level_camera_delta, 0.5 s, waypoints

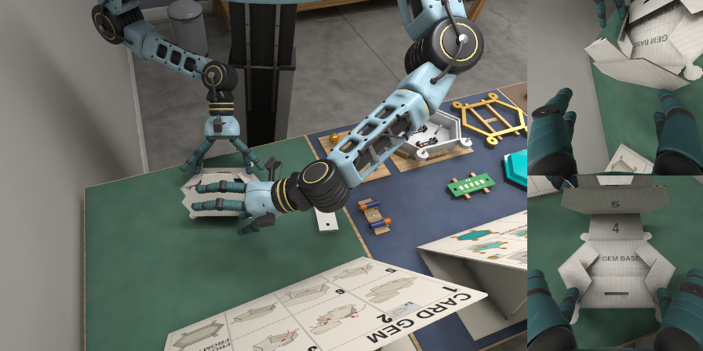R -88 624 441, 2 71 -71, -100 1 -2, 112, tips 19 -92 115, 19 93 115, -19 69 129, -19 -62 132. L -71 555 293, -81 59 9, 59 81 -2, 112, tips 18 65 132, 19 -65 131, -19 -65 131, -19 65 131. Base. Camera 654, 1 82 57, 100 -2 0

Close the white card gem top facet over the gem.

R499502500500500501499t500501501i500500500m500496501r500507502 L498493511504496504500t502501499i500500500m500500500r500500500 B500500500
